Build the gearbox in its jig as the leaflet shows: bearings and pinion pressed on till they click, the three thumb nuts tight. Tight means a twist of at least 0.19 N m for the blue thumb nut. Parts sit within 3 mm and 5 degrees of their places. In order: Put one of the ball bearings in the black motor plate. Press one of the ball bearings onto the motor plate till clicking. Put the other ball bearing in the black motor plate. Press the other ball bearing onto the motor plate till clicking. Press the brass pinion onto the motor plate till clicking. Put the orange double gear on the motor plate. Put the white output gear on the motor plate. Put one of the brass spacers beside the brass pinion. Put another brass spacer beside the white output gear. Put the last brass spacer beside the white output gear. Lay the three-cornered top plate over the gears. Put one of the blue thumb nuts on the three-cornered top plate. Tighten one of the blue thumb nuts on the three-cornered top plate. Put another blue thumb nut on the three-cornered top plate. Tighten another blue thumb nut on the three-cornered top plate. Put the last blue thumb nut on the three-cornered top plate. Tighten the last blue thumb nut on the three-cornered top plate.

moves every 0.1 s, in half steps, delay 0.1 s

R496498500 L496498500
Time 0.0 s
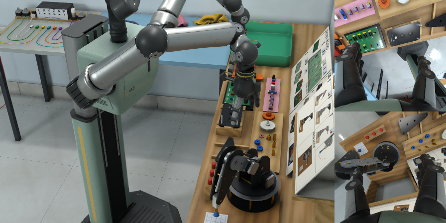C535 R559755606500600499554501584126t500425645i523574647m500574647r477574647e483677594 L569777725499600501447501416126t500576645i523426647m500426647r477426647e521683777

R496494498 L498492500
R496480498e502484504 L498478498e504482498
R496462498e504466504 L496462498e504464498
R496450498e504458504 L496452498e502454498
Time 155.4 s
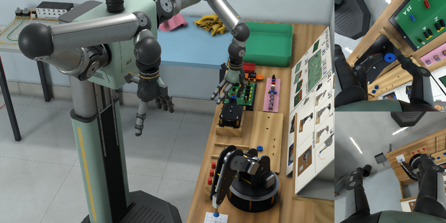C535 R482725560500600499554501584126t500425645i523574647m500574647r477574647e409651549 L565816724498600499576503565033t500526645i523398629m500476646r477398629e538711784

L496498500500392502500
L498498500498390500500
L498498500498392500500
L496498500500394502500
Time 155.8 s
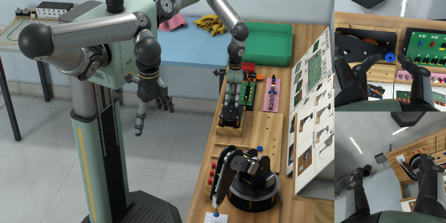C535 R482725560500600499554501584126t500425645i523574647m500574647r477574647e409651549 L565816724499600497513503599033t500526645i523398629m500476646r477398629e537709785

L498498498500392502500
L498498498500392500500
L498498500500392500500
L496498500498390500500
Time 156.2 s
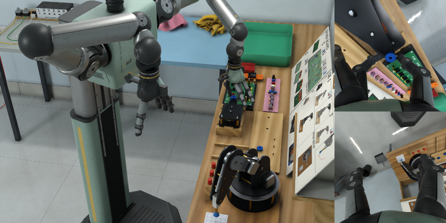C535 R482725560500600499554501584126t500425645i523574647m500574647r477574647e409651549 L565816724502600498429502570033t500526645i523398629m500476646r477398629e537709785

L496500500498400500500
L498498500500438500500
L498498498500478500500
hold
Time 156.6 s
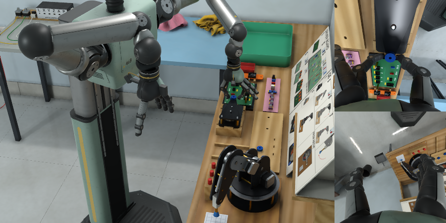C535 R482725560500600499554501584126t500425645i523574647m500574647r477574647e409651549 L565816724503600499402503520033t500526645i523398629m500476646r477398629e537710785

hold
Lt500498500m500501500
L500498502t500495500m500505500
Lt500495500m500508500
Lt500495500m500505500
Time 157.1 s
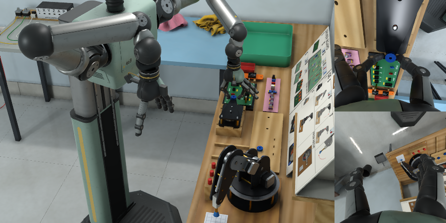C535 R482725560500600499554501584126t500425645i523574647m500574647r477574647e409651549 L565816724503600499402503519028t500524645i523398629m500478646r477398629e537710785

Lt500499500m500505500
L498496500500508500500t500497499m500503499
L498498500500546500500t500491497i500504503m500513495r500504503
L498498500500586500500t500485494i500506505m500521491r500506505
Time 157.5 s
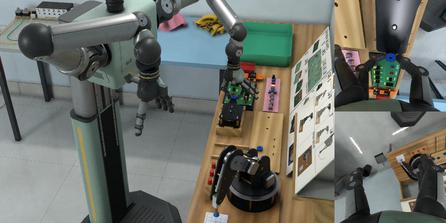C535 R482725560500600499554501584126t500425645i523574647m500574647r477574647e409651549 L565816724503600499403503526023t500522645i523398629m500481647r477398629e537710785

L498498500500604498500t500484494i500506505m500523490r500506505
L498498500500610498500t500484494i500506505r500506505
L498496500502610498500i500506505m500522490r500506505
L498498500502608498500i500507505r500507505
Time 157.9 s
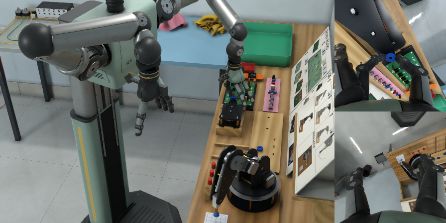C535 R482725560500600499554501584126t500425645i523574647m500574647r477574647e409651549 L565816724501600497459503591019t500520644i523405636m500483646r477406636e537709785

L500498500500608498500i500507504r500507504
L500498502500608500500i500507504r500507504
L500498502502608498500i500507504r500507504
L500498502502608498500i500507504r500507504
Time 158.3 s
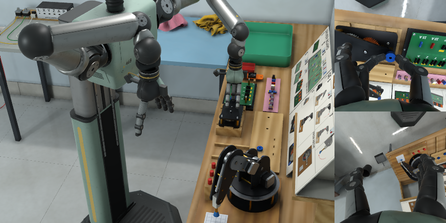C535 R482725560500600499554501584126t500425645i523574647m500574647r477574647e409650549 L565816724498600497530503595019t500519644i523413640m500483646r477413640e537710785

L500498500500610498500t500486495i500507504m500523490r500507504
L500498502500608498500
L500498502502610498500
L500498500502610498500
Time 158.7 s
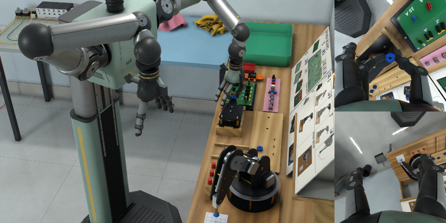C535 R482725560500600499554501584126t500425645i523574647m500574647r477574647e409651549 L565816724497600499595503532019t500519644i523420645m500483646r477420645e538712784

L500498500500608498500
L500498500500610498500
L500498500502610498500
L500498500502610498500
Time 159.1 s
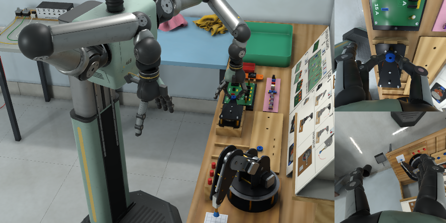C535 R482725560500600499554501584126t500425645i523574647m500574647r477574647e409651549 L565816724497600501592503461019t500519644i523421645m500483646r477421645e539713783

L500498500500608498500
L500498500500608498500
L500498500500610498500
L500498500500608498500
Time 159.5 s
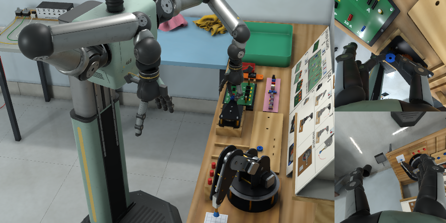C535 R482725560500600499554501584126t500425645i523574647m500574647r477574647e409651549 L565816724499600503533503406019t500519644i523421645m500483646r477421645e539714783

L500498500500610498500
L500498500500600498500
L500498500498564498500
L500498498498522498500
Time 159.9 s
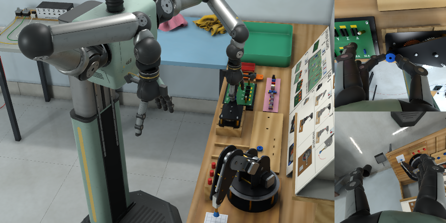C535 R482725560500600499554501584126t500425645i523574647m500574647r477574647e409650549 L565816724501600503459503409019t500519645i523421645m500483646r477421645e539713784

hold
hold
L500498498500496500500t500493498m500512496
Lt500501500m500501500
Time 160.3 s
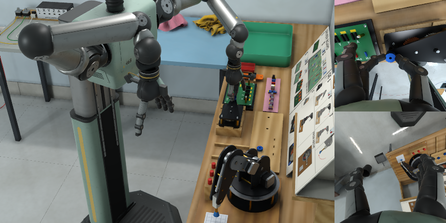C535 R482725560500600499554501584126t500425645i523574647m500574647r477574647e409650549 L565816724502600502455503411019t500520645i523421645m500483646r477421645e538712784

Lm500499500
L500498498500494500500
L500498500500456500500t500501500m500500499
L498498500500414500500m500500499
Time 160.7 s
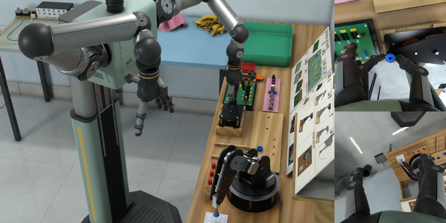C535 R482725560500600499554501584126t500425645i523574647m500574647r477574647e409650549 L566816724501600502461503408023t500521645i523421645m500481646r477421645e539713784

L498500500500394500500t500505500i500498499m500496500r500498499
L496500500498394502500i500488493m500495500r500488493
L496498500498392502500i500483489m500495500r500484490
L498498500500394500500i500483489m500497500r500484489
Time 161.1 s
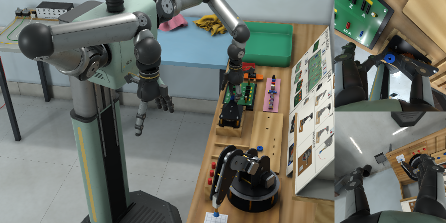C535 R482725560500600499554501584126t500425645i523574647m500574647r477574647e409651549 L566816724499600502538502408031t500525645i523415642m500477646r477415642e539713783

L498498500500392500500i500487491m500499500r500488491
L498498500500392502500i500492494r500491493
L498498502500394502500
L498498500500394500500i500498498
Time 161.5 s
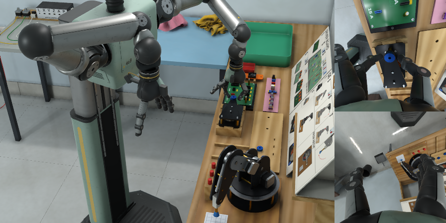C535 R482725560500600499554501584126t500425645i523574647m500574647r477574647e409651549 L566816724497600501597503475034t500526645i523399631m500475646r477399630e539713783

L498498500500392500500
L498498502498400502500r500499499
L498498502498438500500i500499499
L498498500500478500500
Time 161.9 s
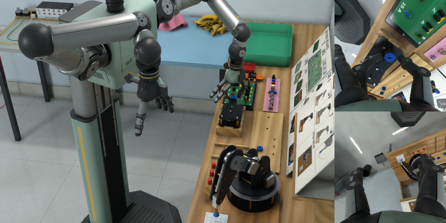C535 R482725560500600499554501584126t500425645i523574647m500574647r477574647e409651549 L566816724498600499591503541034t500526645i523398630m500475646r477398629e538712784

hold
hold
L496498500t500498500m500501500
L494498501t500495500m500504500
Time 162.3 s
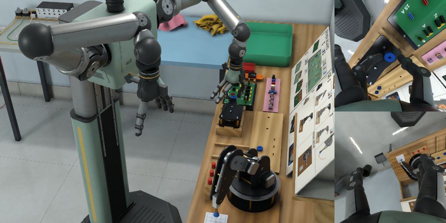C535 R482725560500600499554501584126t500425645i523574647m500574647r477574647e409651549 L566816724497600499591503542034t500526645i523398629m500475646r477398629e538712784

Lt500491500m500508500
Lt500495500m500509500
Lt500495500m500504500
L496500498500504500500t500498500m500501500
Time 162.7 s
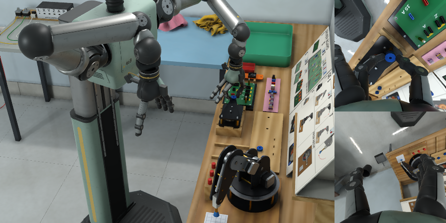C535 R482725560500600499554501584126t500425645i523574647m500574647r477574647e409651549 L565816724497600499591503542023t500521645i523398629m500481647r477398629e538712784

L496500498500526500500t500491497i500503502m500512496r500503503
L496498498500550500500t500483493i500506505m500523490r500505505
L498498500500560498500t500478490i500506505m500529485r500506505
L498498500500562498500i500506505r500506505
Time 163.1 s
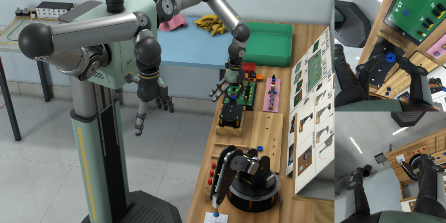C535 R482725560500600499554501584126t500425645i523574647m500574647r477574647e409651549 L565816724497600500598503518019t500520645i523401632m500483646r477400632e538712784

L498498500502562498500t500478491i500506505m500529486r500508506
L498498498502562498500i500507505r500505504
L498496498500558500500i500507504r500503502
L498498500500556500500i500507504r500501501
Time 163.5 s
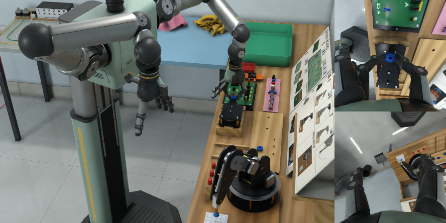C535 R482725560500600499554501584126t500425645i523574647m500574647r477574647e409651549 L565816724498600502596503471018t500519645i523409638m500483646r477410640e539714784

L498498500500556498500i500507504m500529485
L496496498500554498500t500479491i500507504r500502501
L496498498500554500500i500507504r500501501
L498498500500554500500
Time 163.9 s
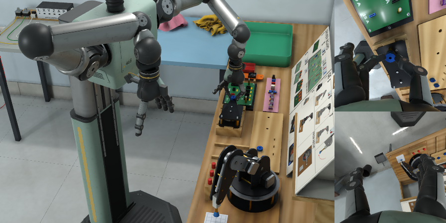C535 R482725560500600499554501584126t500425645i523574647m500574647r477574647e409651549 L565816724498600502576503435018t500519645i523417643m500483646r477412641e539714783

L498498500500556498500i500504502r500502501
L498498500500552498500r500501500
L498496500500532500500
Lr500502501
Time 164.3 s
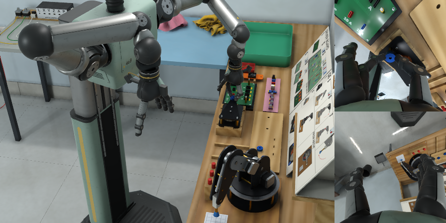C535 R482725560500600499554501584126t500425645i523574647m500574647r477574647e409651549 L565816724499600503545503411018t500519645i523421645m500483646r477414641e539714783

Li500501500r500505503
hold
hold
L496498500
